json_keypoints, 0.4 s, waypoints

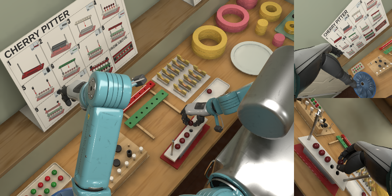R 342 -124 100, 6 2 -100, 96 26 7, 15, tips 15 31 124, 24 61 125, 6 62 125. L 389 299 617, 0 0 -100, -100 0 0, 96, tips 15 12 123, 21 -106 124, 4 -106 125. Base. Camera -44 588 1383, 38 -44 -82, -76 -65 0
{"right": {"points": [334.6, -126.6, 220.1, 325.4, -129.1, 99.2, 359.3, -119.8, 101.6], "thumb": [14.9, 31.4, 124.0], "index": [24.4, 61.4, 125.2], "middle": [6.4, 61.7, 124.9]}, "left": {"points": [389.3, 299.0, 737.0, 331.1, 299.0, 617.1, 447.1, 298.9, 616.9], "thumb": [15.1, 12.0, 123.1], "index": [21.2, -105.7, 124.2], "middle": [4.1, -106.2, 125.3]}, "base": [0.0, 0.0, 0.000]}

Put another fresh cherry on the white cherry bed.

{"right": {"points": [323.7, -120.8, 215.7, 321.8, -121.7, 95.3, 341.2, -116.0, 96.7], "thumb": [15.8, 40.4, 121.6], "index": [22.8, 57.1, 124.5], "middle": [6.1, 58.1, 123.9]}, "left": {"points": [389.6, 299.0, 736.9, 331.4, 299.0, 617.0, 447.4, 298.9, 616.9]}}
